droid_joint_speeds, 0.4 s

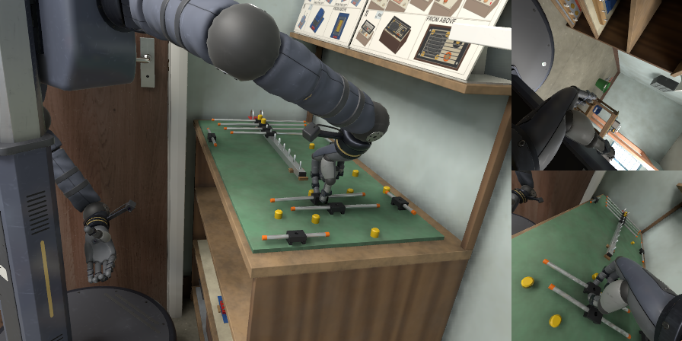R joints 100 114 -124 97 124 -57 -88, 273 -532 837, 0 0 -100, 61 79 0, 7, tips 15 31 124, 16 63 125, 7 43 67, -10 40 59, -21 39 53. L joints -6 4 -58 43 104 -70 12, 0 -103 621, -67 -57 48, 5 61 79, 96, tips 15 12 123, 21 -106 124, 4 -106 125, -13 -107 122, -28 -104 102. Torso joints 695. Base. Camera -488 -865 1217, 77 51 -38, 58 -81 9

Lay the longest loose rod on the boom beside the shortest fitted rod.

[-0.13, -0.07, 0.37, 0.32, -0.15, -0.02, 0.50, 1.00, 0.000, 0.000, 0.000, 0.000, 0.000, 0.000, 0.000, 0.003, -0.005, -0.001, 0.002, -0.004, -0.001, 0.003, -0.002, 0.00, 0.00, 0.00, 0.00, 0.00, 0.00, 0.00, 0.00, 0.000, 0.000, 0.000, 0.000, 0.000, 0.000, 0.000, 0.000, 0.000, 0.000, 0.000, 0.000, 0.000, 0.000, 0.000, 0.000, 0.000, 0.000, 0.000]
